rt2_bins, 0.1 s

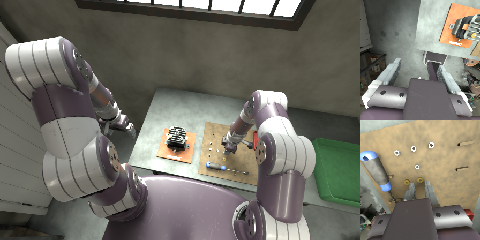R 428 -161 853, 0 0 -100, 100 0 0, 26. L 299 333 1084, -1 0 -100, 0 -100 0, 94. Base. Camera 11 15 1722, 54 11 -84, 21 -98 0

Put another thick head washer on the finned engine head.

0 128 128 122 128 128 128 186 128 128 128 128 128 128 0 128 128 128
